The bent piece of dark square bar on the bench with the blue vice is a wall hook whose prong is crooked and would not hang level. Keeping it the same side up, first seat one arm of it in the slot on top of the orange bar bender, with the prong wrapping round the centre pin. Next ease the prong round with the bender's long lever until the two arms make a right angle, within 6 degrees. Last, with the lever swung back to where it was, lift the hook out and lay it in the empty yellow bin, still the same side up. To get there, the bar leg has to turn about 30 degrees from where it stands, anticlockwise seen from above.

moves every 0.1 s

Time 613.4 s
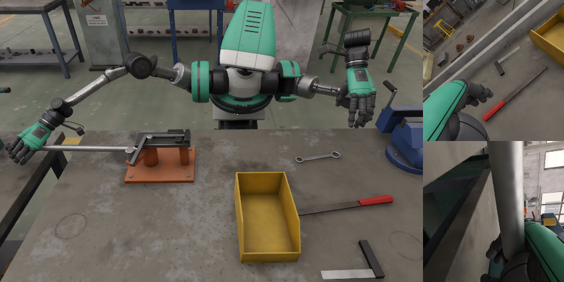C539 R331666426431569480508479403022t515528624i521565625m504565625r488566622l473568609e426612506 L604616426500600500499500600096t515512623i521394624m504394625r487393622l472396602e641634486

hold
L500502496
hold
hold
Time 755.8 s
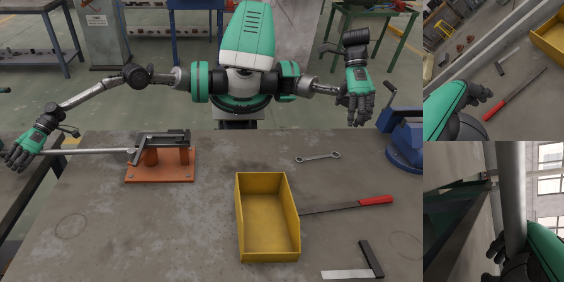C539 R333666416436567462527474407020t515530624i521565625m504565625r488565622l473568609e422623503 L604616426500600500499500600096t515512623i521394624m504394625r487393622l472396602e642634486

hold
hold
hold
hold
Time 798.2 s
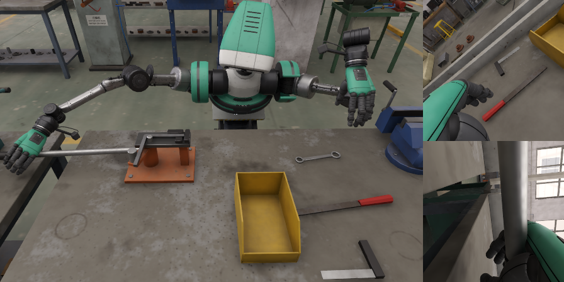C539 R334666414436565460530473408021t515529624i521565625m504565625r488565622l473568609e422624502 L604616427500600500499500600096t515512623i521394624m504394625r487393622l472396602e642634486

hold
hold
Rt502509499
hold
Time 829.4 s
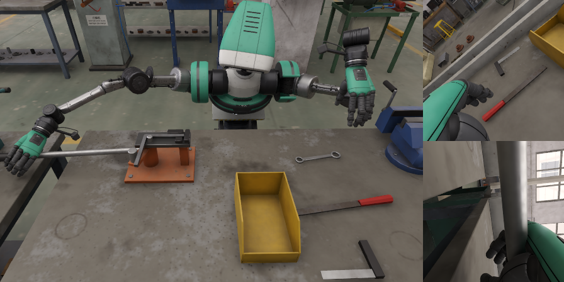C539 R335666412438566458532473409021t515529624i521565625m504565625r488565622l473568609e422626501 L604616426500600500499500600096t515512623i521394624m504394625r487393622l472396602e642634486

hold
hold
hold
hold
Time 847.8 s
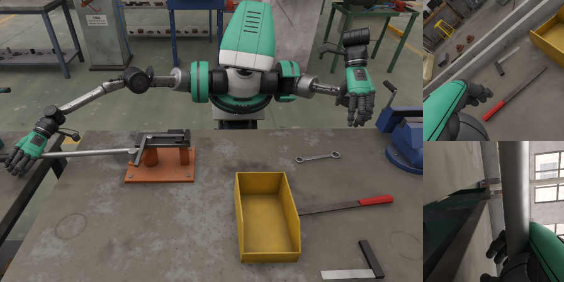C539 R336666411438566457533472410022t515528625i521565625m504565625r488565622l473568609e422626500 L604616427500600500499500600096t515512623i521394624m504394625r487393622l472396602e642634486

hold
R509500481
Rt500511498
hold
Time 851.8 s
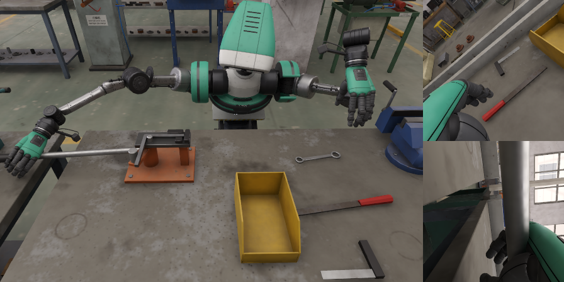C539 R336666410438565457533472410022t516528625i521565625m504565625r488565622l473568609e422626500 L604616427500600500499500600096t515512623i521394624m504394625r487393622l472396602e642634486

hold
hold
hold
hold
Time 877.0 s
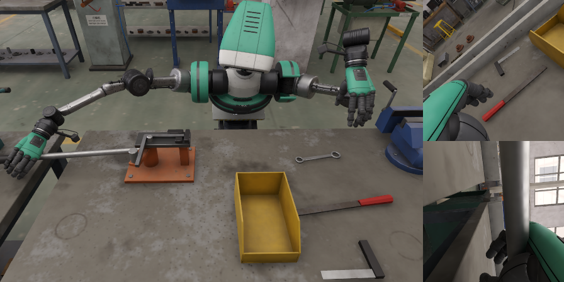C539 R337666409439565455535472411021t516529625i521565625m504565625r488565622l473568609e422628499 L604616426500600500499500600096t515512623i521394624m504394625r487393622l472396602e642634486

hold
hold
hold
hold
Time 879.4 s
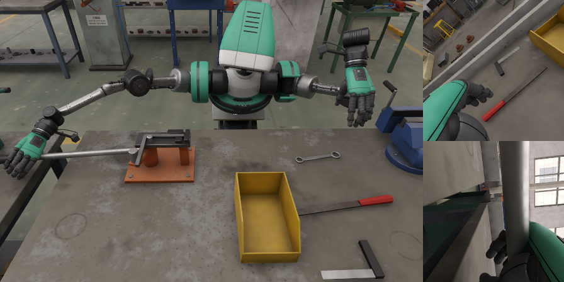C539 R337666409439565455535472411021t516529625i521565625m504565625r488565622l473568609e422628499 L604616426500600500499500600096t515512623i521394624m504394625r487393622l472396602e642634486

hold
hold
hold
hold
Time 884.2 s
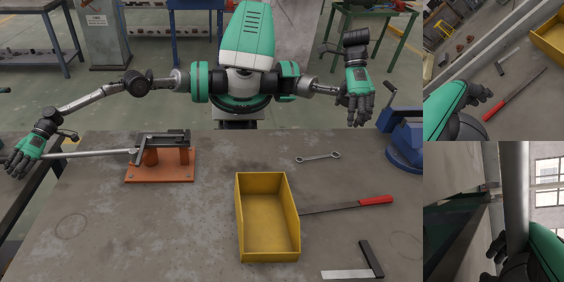C539 R337666409439566455536472411020t516530624i521565625m504565625r488565622l473568609e422629499 L604616426500600500499500600096t515512623i521394624m504394625r487393622l472396602e642634486

hold
hold
hold
Rt500509499
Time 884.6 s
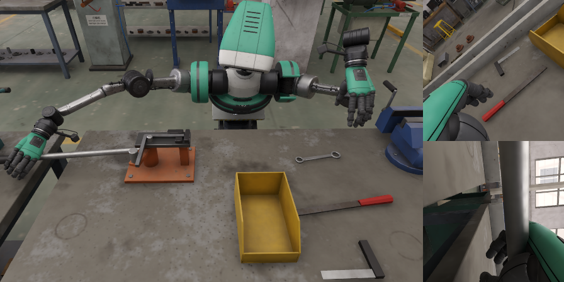C539 R337666409439566455536472411020t516530624i521565625m504565625r488565622l473568609e422629499 L604616426500600500499500600096t515512623i521394624m504394625r487393622l472396602e642634486

hold
hold
hold
hold
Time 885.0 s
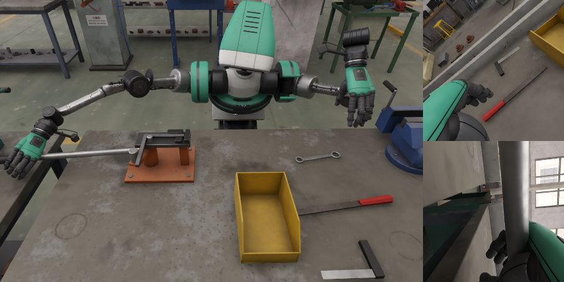C539 R337666409439566455536472411021t516529624i521565625m504565625r488565622l473568609e422629499 L604616426500600500499500600096t515512623i521394624m504394625r487393622l472396602e642634486

Rt499509499
hold
hold
hold
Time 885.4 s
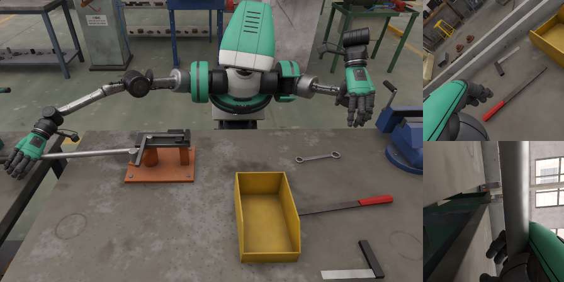C539 R337666409439566455536472411022t516528625i521565625m504565625r488565622l473568609e422629499 L604616426500600500499500600096t515512623i521394624m504394625r487393622l472396602e642634486

hold
R510498481
hold
hold
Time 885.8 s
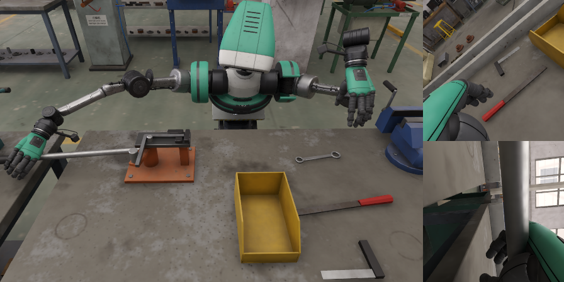C539 R337666409439566455536472411022t516528625i521565625m504565625r488565622l473568609e422629499 L604616426500600500499500600096t515512623i521394624m504394625r487393622l472396602e642634486

hold
Rt500511498
hold
hold
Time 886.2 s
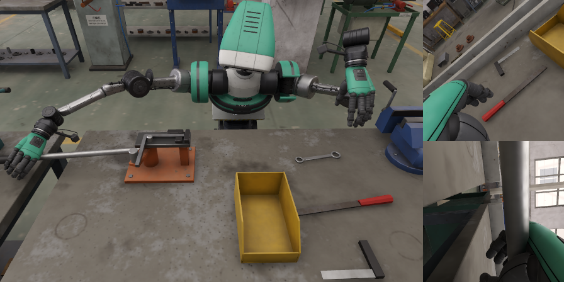C539 R337666408439565455536472411021t516529624i521565625m504565625r488565622l473568609e422629499 L604616426500600500499500600096t515512623i521394624m504394625r487393622l472396602e642634486

hold
hold
hold
R510498481t500509499
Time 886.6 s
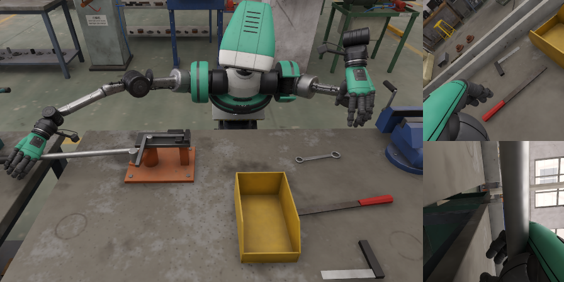C539 R337666408439565455536472411021t516529624i521565625m504565625r488565622l473568609e422629499 L604616426500600500499500600096t515512623i521394624m504394625r487393622l472396602e642634486

hold
hold
hold
hold
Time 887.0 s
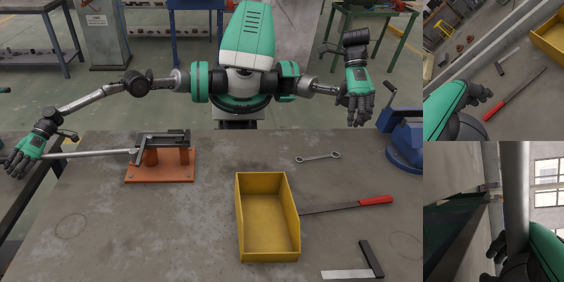C539 R337666408439565455536472411021t516528625i521565625m504565625r488565622l473568609e422629499 L604616426500600500499500600096t515512623i521394624m504394625r487393622l472396602e642634486

hold
hold
hold
hold
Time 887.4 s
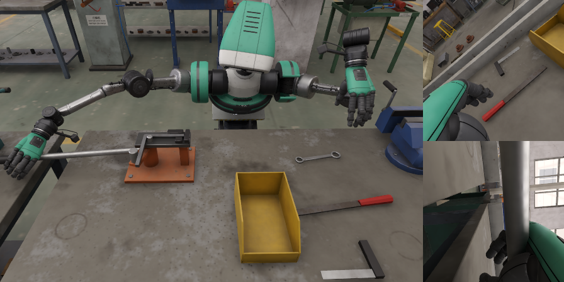C539 R337666408439565455536472411021t516528625i521565625m504565625r488565622l473568609e422629499 L604616426500600500499500600096t515512623i521394624m504394625r487393622l472396602e642634486

hold
R511499481
hold
hold
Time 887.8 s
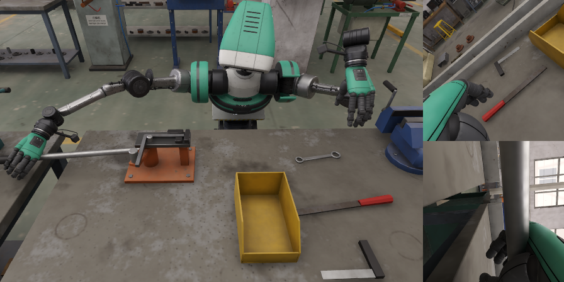C539 R337666408439565455536472411021t516528625i521565625m504565625r488565622l473568609e422629499 L603616426500600500499500600096t515512623i521394624m504394625r487393622l472396602e642634486

hold
hold
hold
hold
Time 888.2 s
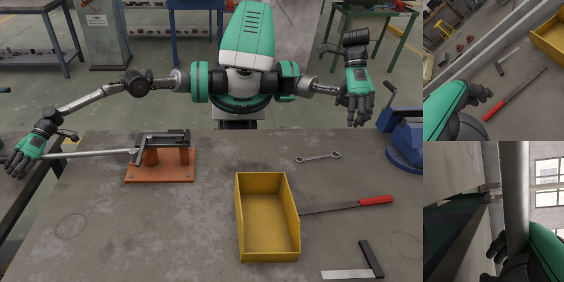C539 R337666408440566455536472411021t516529625i521565625m504565625r488565622l473568609e422629499 L603616426500600500499500600096t515512623i521394624m504394625r487393622l472396602e642634486

R510498481504505504500
hold
hold
hold
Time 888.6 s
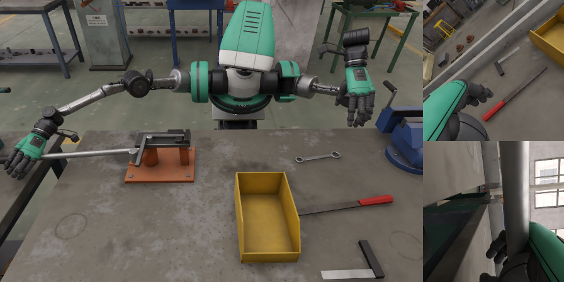C539 R337666408439565454537472411021t516528625i521565625m504565625r488565622l473568609e422629499 L604616426500600500499500600096t515512623i521394624m504394625r487393622l472396602e642634486

hold
hold
hold
hold
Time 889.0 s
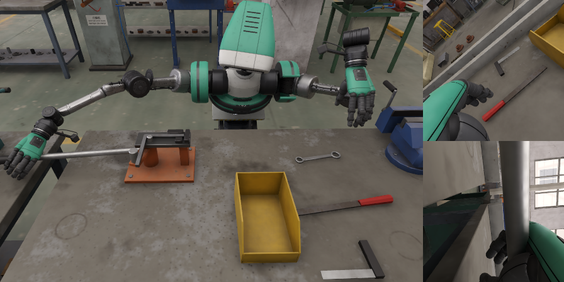C539 R337666408439565454537472411021t516528625i521565625m504565625r488565622l473568609e422629499 L604616426500600500499500600096t515512623i521394624m504394625r487393622l472396602e642634486

hold
hold
hold
hold
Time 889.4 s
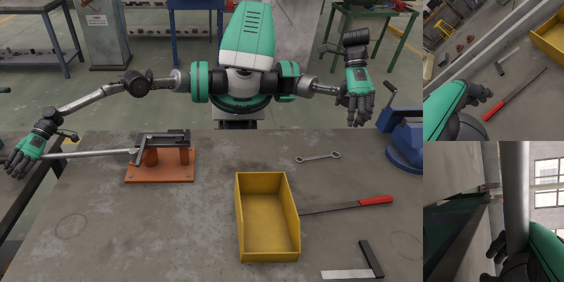C539 R337666408439565455537472411021t516528625i521565625m504565625r488565622l473568609e422629499 L604616426500600500499500600096t515512623i521394624m504394625r487393622l472396602e642634486

hold
hold
hold
hold
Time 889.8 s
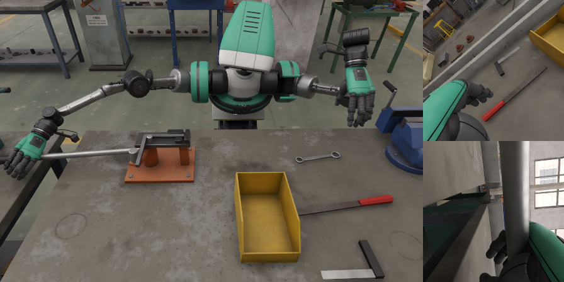C539 R337666408439565455537472411021t516528625i521565625m504565625r488565622l473568609e422629499 L604616426500600500499500600096t515512623i521394624m504394625r487393622l472396602e642634486

hold
hold
hold
hold
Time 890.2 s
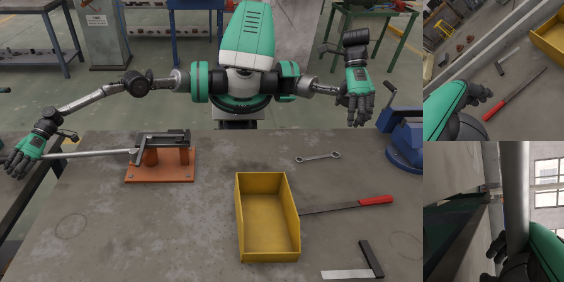C539 R337666408439565455537472411021t516528625i521565625m504565625r488565622l473568609e422629499 L604616426500600500499500600096t515512623i521394624m504394625r487393622l472396602e642634486

hold
hold
hold
hold
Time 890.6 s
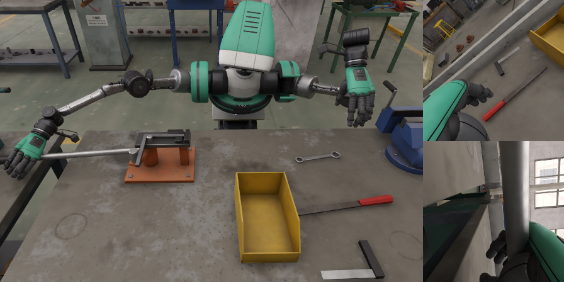C539 R337666408439565455537472411021t516529625i521565625m504565625r488565622l473568609e422629499 L604616426500600500499500600096t515512623i521394624m504394625r487393622l472396602e642634486

R510499481
hold
hold
hold
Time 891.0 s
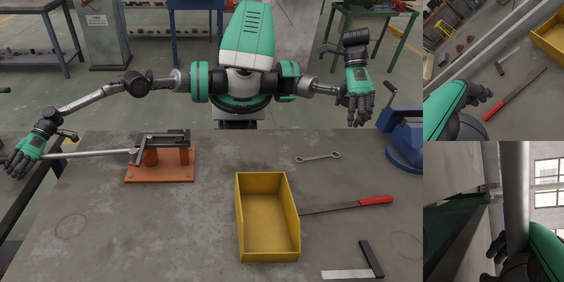C539 R337666408439565454537472411021t516528625i521565625m504565625r488565622l473568609e422629499 L604616426500600500499500600096t515512623i521394624m504394625r487393622l472396602e642634486

hold
hold
hold
hold
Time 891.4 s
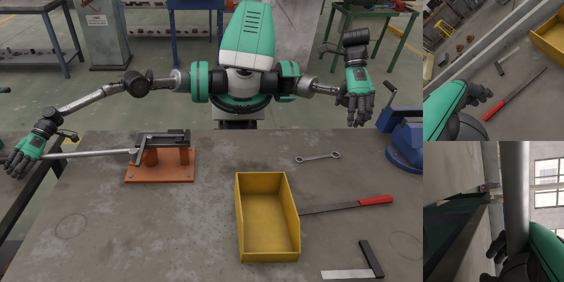C539 R337666408439565454537472411021t516528625i521565625m504565625r488565622l473568609e422629499 L604616426500600500499500600096t515512623i521394624m504394625r487393622l472396602e642634486

R511498481
hold
hold
hold
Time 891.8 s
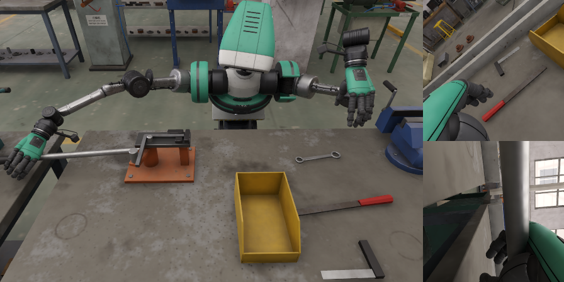C539 R337666408439565454537472411021t516529625i521565625m504565625r488565622l473568609e422629499 L603616426500600500499500600096t515512623i521394624m504394625r487393622l472396602e642634486

hold
hold
hold
hold
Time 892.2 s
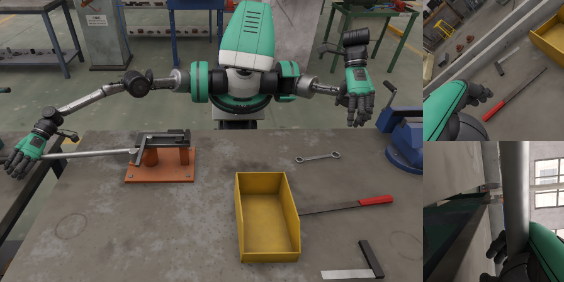C539 R337666408439565454537472411021t516529625i521565625m504565625r488565622l473568609e422629499 L603616426500600500499500600096t515512623i521394624m504394625r487393622l472396602e642634486

hold
hold
hold
hold
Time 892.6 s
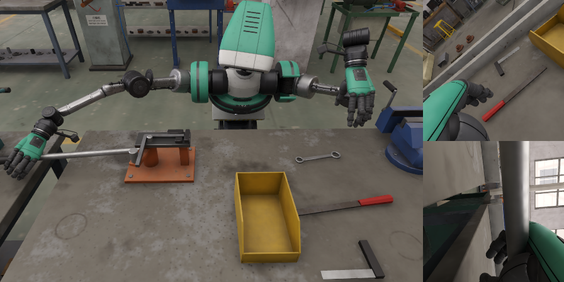C539 R337666408439565454537472411021t516529625i521565625m504565625r488565622l473568609e422629499 L603616426500600500499500600096t515512623i521394624m504394625r487393622l472396602e642634486

hold
Rt500510499
hold
hold
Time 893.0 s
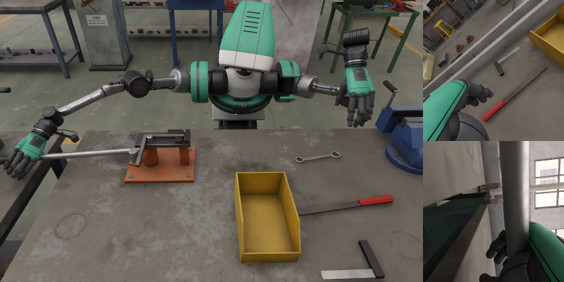C539 R337666408439565454537472411022t516528625i521565625m504565625r488565622l473568609e422629499 L603616426500600500499500600096t515512623i521394624m504394625r487393622l472396602e642634486

hold
Rt500512498
hold
hold
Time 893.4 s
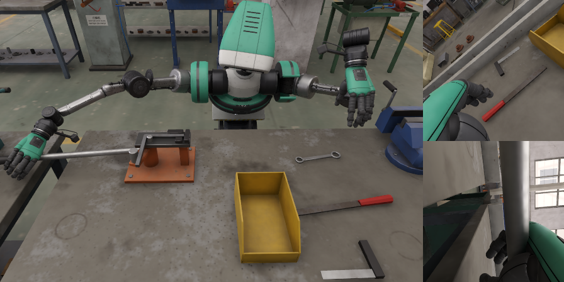C539 R337666408439565455537472411022t516528625i521565625m504565625r488565622l473568609e422629499 L603616426500600500499500600096t515512623i521394624m504394625r487393622l472396602e642634486

R510498481
hold
hold
hold
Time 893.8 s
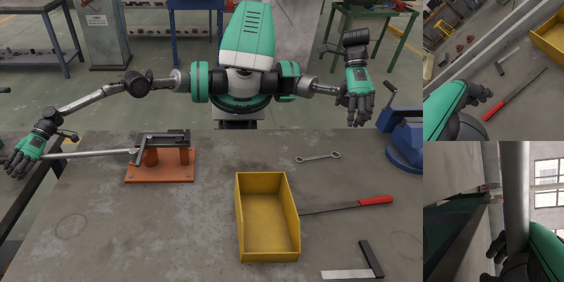C539 R337666408439565454537472411021t516529624i521565625m504565625r488565622l473568609e422629499 L604616426500600500499500600096t515512623i521394624m504394625r487393622l472396602e642634486

hold
hold
hold
hold
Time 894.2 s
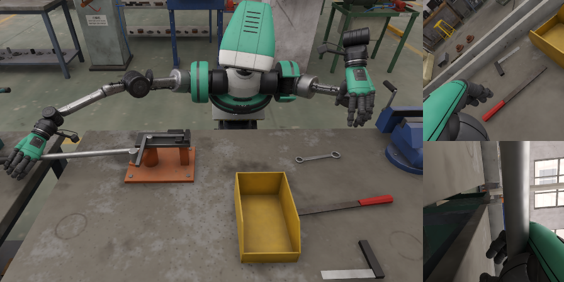C539 R337666408439565454537472411021t516529624i521565625m504565625r488565622l473568609e422629499 L604616426500600500499500600096t515512623i521394624m504394625r487393622l472396602e642634486

R511499481505504503500
hold
hold
hold
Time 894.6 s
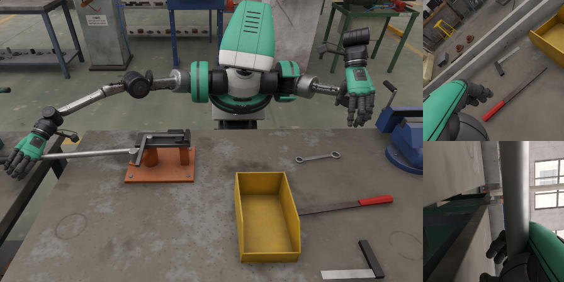C539 R337666408440565454537472412021t516529624i521565625m504565625r488565622l473568609e422630498 L604616426500600500499500600096t515512623i521394624m504394625r487393622l472396602e642634486

hold
hold
hold
R510498481504505504500
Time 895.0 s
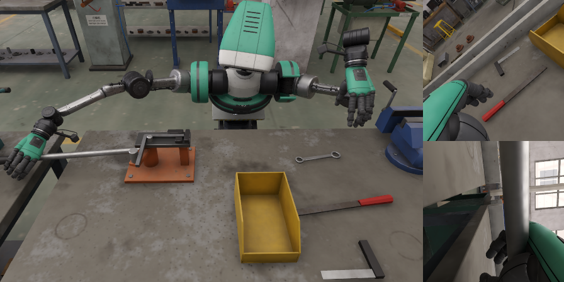C539 R337666408440565454537472411021t516529624i521565625m504565625r488565622l473568609e422630498 L604616426500600500499500600096t515512623i521394624m504394625r487393622l472396602e642634486

hold
hold
hold
hold
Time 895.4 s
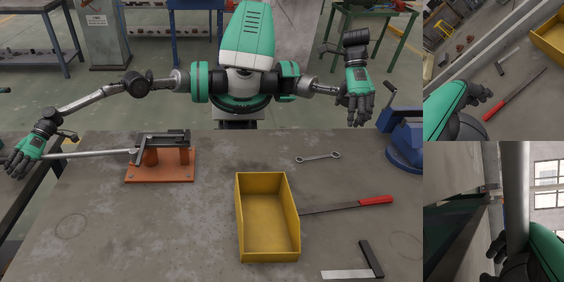C539 R337666408439565454537472412021t516529624i521565625m504565625r488565622l473568609e422630499 L604616426500600500499500600096t515512623i521394624m504394625r487393622l472396602e642634486

hold
hold
hold
hold
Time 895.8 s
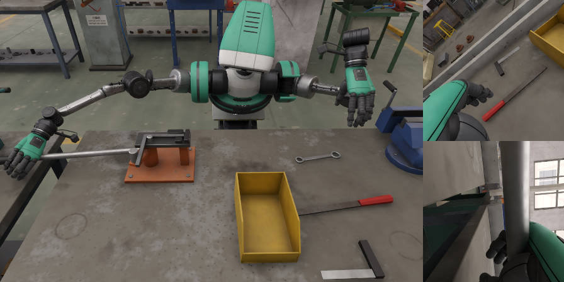C539 R337666408439565454537472412021t516529624i521565625m504565625r488565622l473568609e422630499 L604616426500600500499500600096t515512623i521394624m504394625r487393622l472396602e642634486

R511499481
hold
hold
Rt500510499
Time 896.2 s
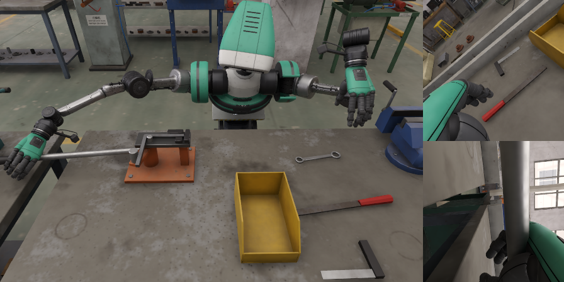C539 R337666408440565454537472412021t516529624i521565625m504565625r488565622l473568609e422630499 L603616426500600500499500600096t515512623i521394624m504394625r487393622l472396602e642634486

hold
hold
hold
hold
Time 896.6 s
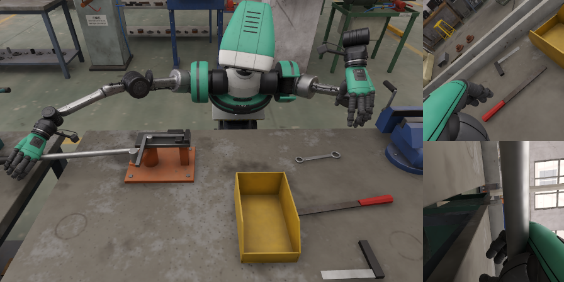C539 R337666408440565454537472412022t516527625i521565625m504565625r488565622l473568609e422630498 L603616426500600500499500600096t515512623i521394624m504394625r487393622l472396602e642634486

Rt500512498
hold
hold
hold
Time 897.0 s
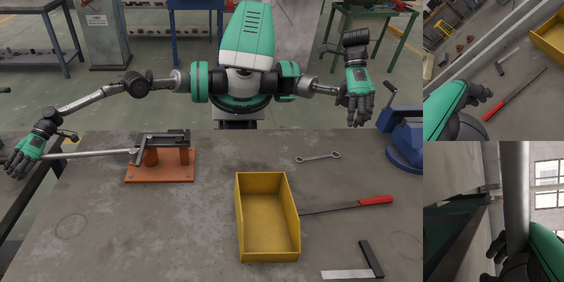C539 R337666408440565454537472412021t516529625i521565625m504565625r488565622l473568609e422630498 L603616426500600500499500600096t515512623i521394624m504394625r487393622l472396602e642634486

hold
hold
hold
hold
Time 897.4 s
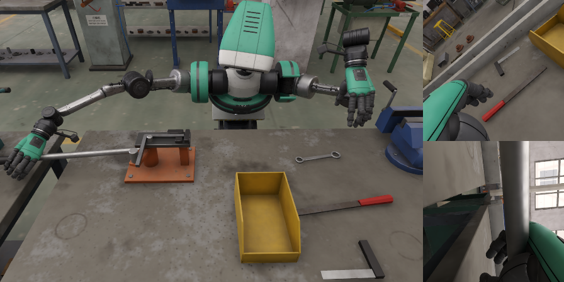C539 R337666408440565454537472412021t516529624i521565625m504565625r488565622l473568609e422630498 L603616426500600500499500600096t515512623i521394624m504394625r487393622l472396602e642634486

hold
hold
hold
hold
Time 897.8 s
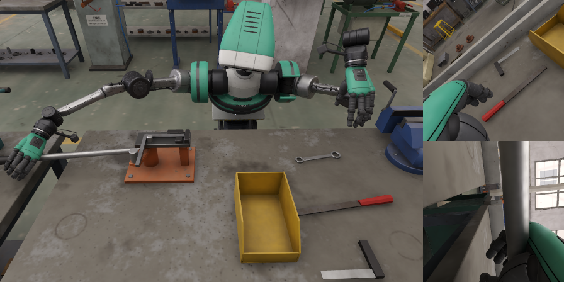C539 R337666408440565454537472411021t516529624i521565625m504565625r488565622l473568609e422630498 L603616426500600500499500600096t515512623i521394624m504394625r487393622l472396602e642634486

hold
hold
hold
hold
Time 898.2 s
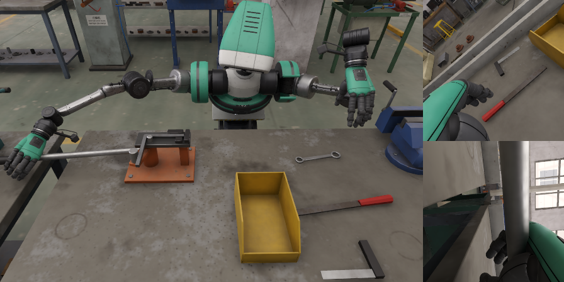C539 R337666408440565454537472411021t516529624i521565625m504565625r488565622l473568609e422630498 L603616426500600500499500600096t515512623i521394624m504394625r487393622l472396602e642634486

hold
hold
hold
hold
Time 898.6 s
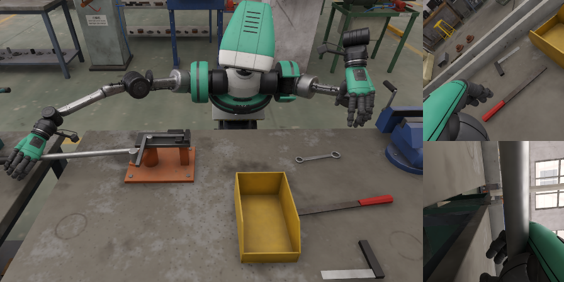C539 R337666408440565454537472411021t516529624i521565625m504565625r488565622l473568609e422630498 L603616426500600500499500600096t515512623i521394624m504394625r487393622l472396602e642634486

hold
hold
hold
hold
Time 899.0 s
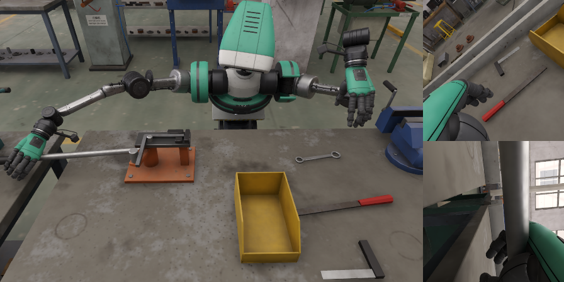C539 R337666408440565454537472411021t516529624i521565625m504565625r488565622l473568609e422630498 L603616426500600500499500600096t515512623i521394624m504394625r487393622l472396602e642634486

hold
R511498481
hold
hold
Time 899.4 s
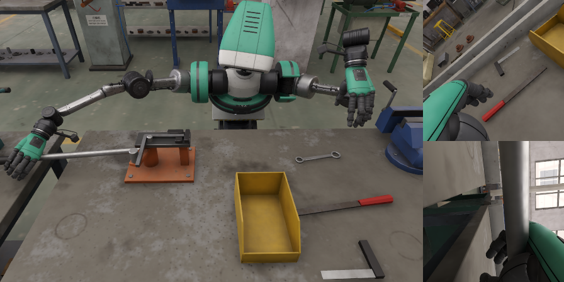C539 R337666408440565454537472411021t516529624i521565625m504565625r488565622l473568609e422630498 L603616426500600500499500600096t515512623i521394624m504394625r487393622l472396602e642634486

hold
Rt500510499
hold
R511498480
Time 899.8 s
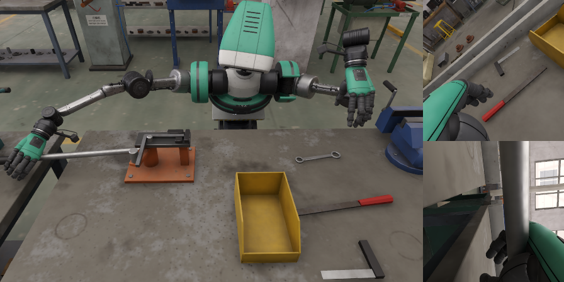C539 R337666408440565454537472412022t516528625i521565625m504565625r488565622l473568609e422630498 L603616426500600500499500600096t515512623i521394624m504394625r487393622l472396602e642634486

hold
hold
hold
Rt500512498
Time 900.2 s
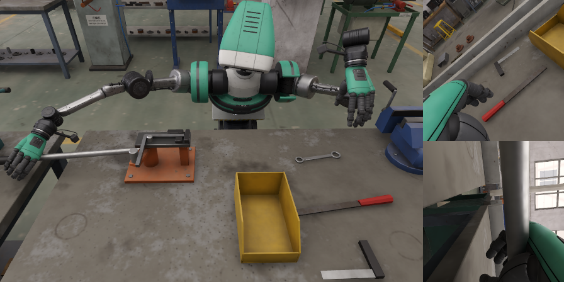C539 R337666408440565454537472412022t516527625i521565625m504565625r488565622l473568609e422630498 L603616426500600500499500600096t515512623i521394624m504394625r487393622l472396602e642634486

hold
hold
hold
hold
